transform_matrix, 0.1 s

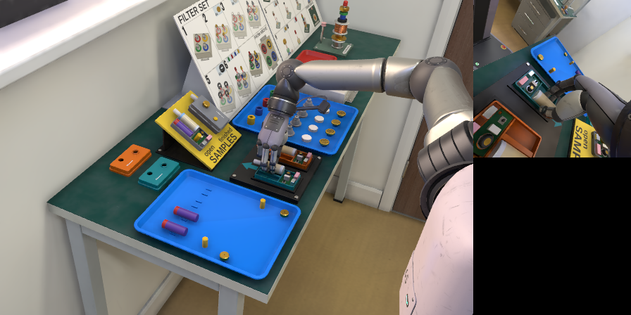R 369 -419 37, -1 0 -100, 20 98 -1, 16, tips 13 24 104, 21 52 106, 6 53 105, -8 36 48. Base. Camera 259 443 697, 17 -78 -60, -96 -26 6
matrix: -0.980 0.199 -0.008 0.369 0.199 0.980 -0.005 -0.419 0.007 -0.006 -1.000 0.037; gripper: 0.016; thumb: 0.013 0.024 0.104; index: 0.021 0.052 0.106; middle: 0.006 0.053 0.105; ring: -0.008 0.036 0.048
base: 0.000 0.000 0.000

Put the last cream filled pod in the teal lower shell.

matrix: -0.980 0.200 -0.007 0.369 0.200 0.980 -0.005 -0.419 0.006 -0.006 -1.000 0.035; gripper: 0.001; thumb: 0.014 0.031 0.102; index: 0.020 0.048 0.105; middle: 0.006 0.050 0.104
